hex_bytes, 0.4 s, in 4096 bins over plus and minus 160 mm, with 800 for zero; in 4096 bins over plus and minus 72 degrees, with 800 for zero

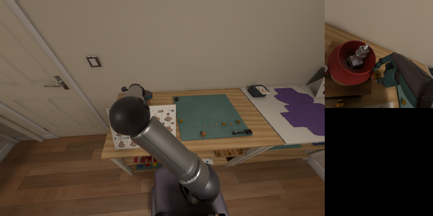R -128 599 576, -1 100 1, 30 0 95, 2, tips 1 35 124, 30 58 125, 7 45 69, -10 41 62, -22 41 56. Base. Camera 759, 0 76 65, 100 0 0

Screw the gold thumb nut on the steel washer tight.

800800800800800800FFF8457E17E77CB81C7F9800800800800800800800800800800800800
